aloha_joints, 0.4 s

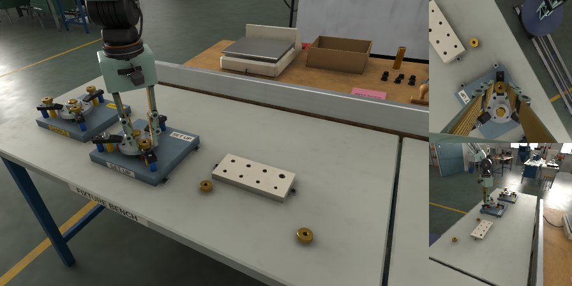R joints -24 42 99 0 40 152, 762 322 122, 0 0 -100, -78 62 0, 41. Torso joints 159. Base. Camera 287 -204 579, 69 43 -58, 50 -86 -5
[-0.413, 0.725, 1.722, 0.004, 0.696, 2.651, 0.23, 0.159, 0.000, 0.000, 0.000]

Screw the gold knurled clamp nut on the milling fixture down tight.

[-0.414, 0.724, 1.722, 0.001, 0.697, 1.984, 0.23, 0.159, 0.000, 0.000, 0.000]
